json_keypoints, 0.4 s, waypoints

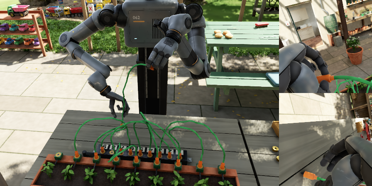R 379 -151 83, 48 11 -87, -36 93 -8, 30, tips 17 24 124, 26 70 125, 6 70 125, -13 40 67. L 565 31 459, 26 -45 -86, -94 10 -33, 0, tips 16 -34 107, 25 -56 108, 6 -45 64, -14 -43 56. Base. Camera 1343 85 879, -82 -10 -56, -10 99 -4
{"right": {"points": [321.8, -163.7, 187.5, 388.0, -173.9, 84.9, 370.3, -127.3, 80.9], "thumb": [16.9, 23.5, 124.0], "index": [25.7, 70.4, 124.8], "middle": [5.6, 69.8, 124.9], "ring": [-13.1, 40.2, 66.9]}, "left": {"points": [534.6, 84.2, 562.0, 556.0, 31.5, 455.9, 574.8, 29.6, 462.5], "thumb": [16.2, -34.2, 106.6], "index": [24.8, -56.2, 108.4], "middle": [5.6, -44.9, 63.9], "ring": [-13.6, -43.1, 56.0]}, "base": [0.0, 0.0, 0.000]}

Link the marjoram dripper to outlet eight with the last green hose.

{"right": {"points": [341.9, -156.8, 157.2, 400.7, -165.3, 49.9, 383.4, -118.5, 48.3], "thumb": [17.0, 23.5, 124.0], "index": [25.5, 70.4, 124.7], "middle": [5.6, 69.3, 124.9], "ring": [-13.0, 40.9, 67.1]}, "left": {"points": [534.9, 84.0, 562.0, 556.2, 31.2, 455.9, 574.9, 29.3, 462.5], "thumb": [21.7, -47.3, 100.5], "index": [23.8, -43.2, 99.9], "ring": [-13.4, -42.6, 56.4]}, "base": [0.2, 0.0, 0.000]}
